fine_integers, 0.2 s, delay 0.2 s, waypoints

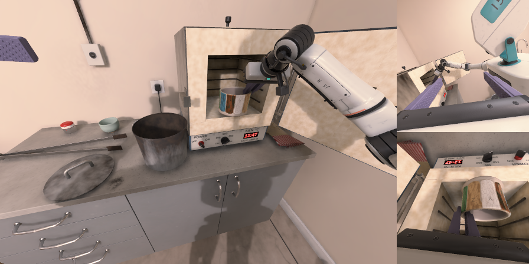R 662 -354 285, 75 -13 -64, 20 98 3, 12. L 309 145 433, -4 -100 -7, -98 6 -20, 128. Head -13 33. Camera 157 -21 449, 82 -19 -54, -23 -97 0
66243,-35399,28510,2406,22597,-738,1164,30904,14452,43266,11170,-14301,12861,12800,-2275,5754

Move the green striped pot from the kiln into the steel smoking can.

57278,-33847,28720,2285,22464,-1083,0,30863,14492,43267,11169,-14299,12868,12800,-2356,5781
